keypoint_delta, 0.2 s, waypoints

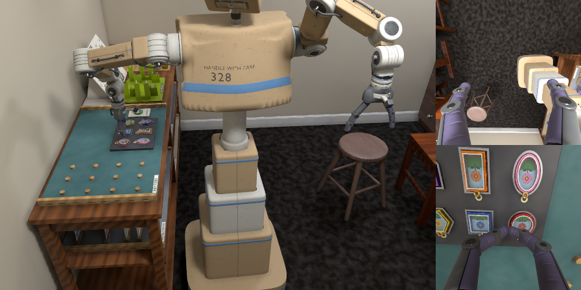R -457 1012 1532, 1 100 0, 5 0 -100, 0, tips 0 -8 144, 0 6 144. L 481 685 1062, 0 100 0, -99 0 -10, 126, tips 0 75 146, 0 -74 147. Base. Camera 1070, -1 58 82, 100 1 0

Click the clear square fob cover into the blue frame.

R499503542499500507500500492t500496502i500505503 L501500501499500500499500500 B500500500
